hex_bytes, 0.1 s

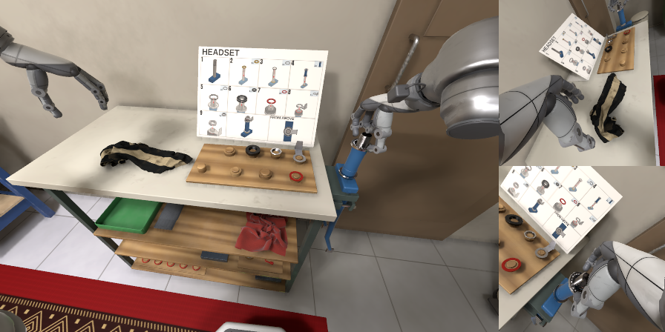R 279 268 386, 0 100 0, -8 0 100, 32, tips 14 17 124, 16 84 125, 7 47 79, -11 44 71. L -434 213 457, 0 100 0, -82 0 -57, 81, tips 11 -2 134, 25 -100 136, 7 -100 135, -11 -100 131. Base. Head 5 42. Camera 390, 0 67 74, 100 0 0

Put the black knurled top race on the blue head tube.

7FF8007E7800800800AF9800800800800800800800800800800800800800800800800800800378800800800800800800800800800800800800800800800800800
